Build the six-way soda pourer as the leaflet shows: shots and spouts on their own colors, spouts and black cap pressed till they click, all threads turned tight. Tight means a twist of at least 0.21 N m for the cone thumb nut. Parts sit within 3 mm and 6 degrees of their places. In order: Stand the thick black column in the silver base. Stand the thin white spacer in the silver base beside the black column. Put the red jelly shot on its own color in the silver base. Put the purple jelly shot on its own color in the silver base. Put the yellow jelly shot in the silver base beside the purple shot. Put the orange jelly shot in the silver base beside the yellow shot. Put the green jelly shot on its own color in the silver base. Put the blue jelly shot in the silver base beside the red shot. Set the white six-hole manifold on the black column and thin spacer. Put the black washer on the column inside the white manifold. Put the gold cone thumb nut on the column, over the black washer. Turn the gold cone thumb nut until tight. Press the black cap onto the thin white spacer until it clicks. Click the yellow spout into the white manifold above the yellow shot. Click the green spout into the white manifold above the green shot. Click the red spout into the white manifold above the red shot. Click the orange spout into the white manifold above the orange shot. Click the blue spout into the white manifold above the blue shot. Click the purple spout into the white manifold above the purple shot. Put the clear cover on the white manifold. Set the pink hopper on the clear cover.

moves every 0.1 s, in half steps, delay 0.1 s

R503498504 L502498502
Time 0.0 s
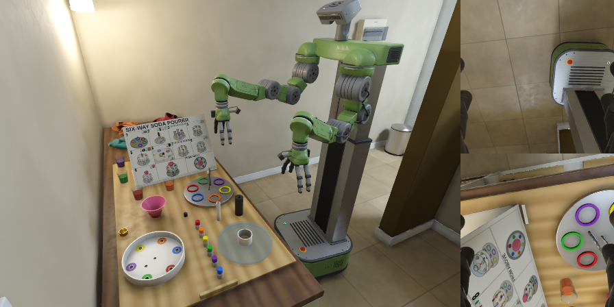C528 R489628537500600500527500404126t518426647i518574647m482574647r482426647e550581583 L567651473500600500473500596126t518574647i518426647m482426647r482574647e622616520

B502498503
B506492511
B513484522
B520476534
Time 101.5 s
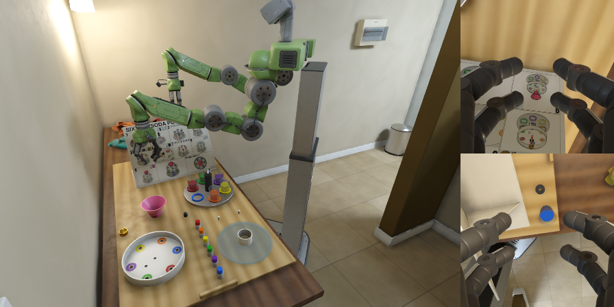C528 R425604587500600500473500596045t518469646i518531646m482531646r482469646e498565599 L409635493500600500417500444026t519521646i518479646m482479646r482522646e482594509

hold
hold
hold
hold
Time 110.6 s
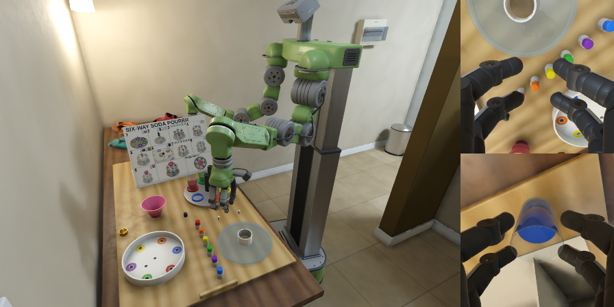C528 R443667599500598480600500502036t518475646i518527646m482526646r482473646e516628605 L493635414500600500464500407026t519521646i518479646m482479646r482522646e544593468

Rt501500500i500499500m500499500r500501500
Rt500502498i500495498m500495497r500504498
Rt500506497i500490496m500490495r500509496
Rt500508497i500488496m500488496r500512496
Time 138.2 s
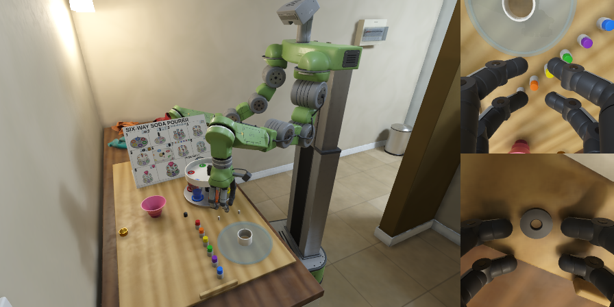C528 R424680593500600500440501420038t519473631i518527630m482527631r482473631e501626597 L493635414500600500464500407017t519516647i518484646m482484647r482516647e544595467

Rt500502500i500498500m500497500r500503500
Rt500508500i500492500m500491500r500509500
Rt500511500i500488500m500488500r500512500
Rt500510500i500488500m500489500r500511500
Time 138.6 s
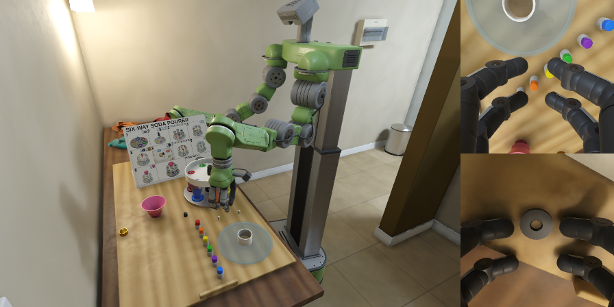C528 R424680593500600500440500420032t519476631i518525630m482524631r482476631e501626597 L493635414500600500464500407017t519516647i518484646m482484647r482516647e544595467

Rt500507500i500495500m500495500r500506500
Rt500496499i500498499m500499499r500501499
Rt500498497i500494496m500498497r500502497
Rt500500496i500491495m500495496r500505496
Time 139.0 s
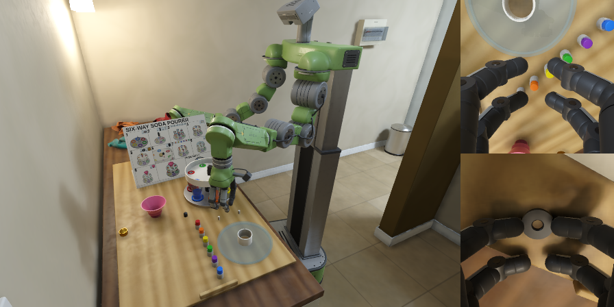C528 R425680593500600500440500420021t519480631i518518631m482515630r482486630e501626597 L493635414500600500464500407017t519516647i518484646m482484647r482516647e544595467

Rt500506497i500489496m500491496r500509496
Ri500491497m500493498
Rt500508498r500505499
Rm500498500
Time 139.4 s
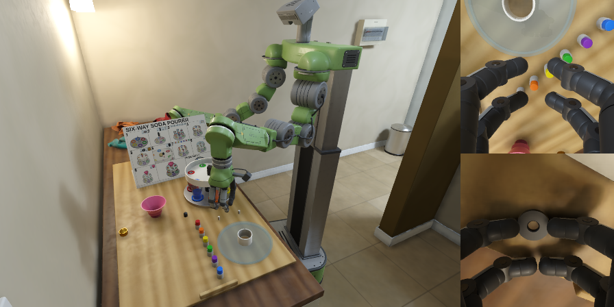C528 R424680593500600500440500420021t519479630i518516631m482507626r482493627e501626597 L493635414500600500464500407017t519516647i518484646m482484647r482516647e544595467

Ri500490495
R502496502
R502474502
R500444502
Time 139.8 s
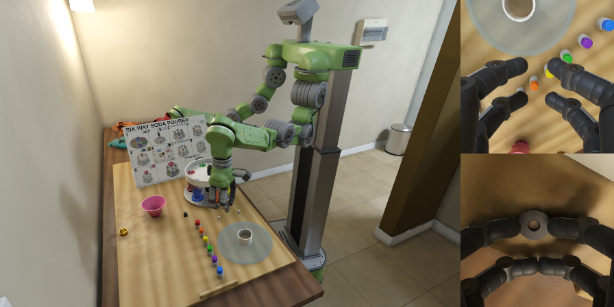C528 R425679593500600500440500420020t519480631i518516631m482507627r482494627e501626597 L493635414500600500464500407017t519516647i518484646m482484647r482516647e544595467

R492418499
R482404499
R469402495
R460404490
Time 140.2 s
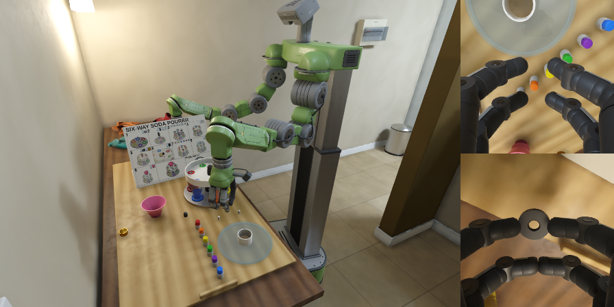C528 R421662592500600500440500420020t519480631i518516631m482507627r482494627e498619597 L493635414500600500464500407017t519516647i518484646m482484647r482516647e544595467

R457404483
R460406476e451410485
R469408469
R480406461
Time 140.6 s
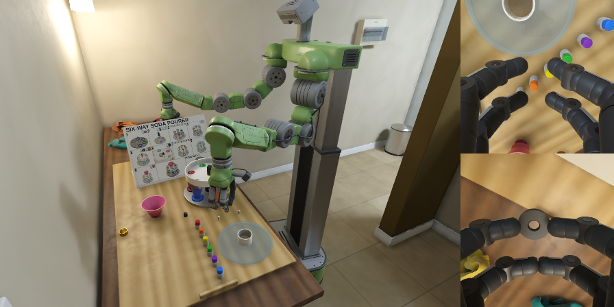C528 R412641588500600500440501420020t519480631i518516631m482507627r482494627e487602595 L492635414500600500464500407017t519516647i518484646m482484647r482516647e544595467

R491406455
R499404454
R507404452
R515408451
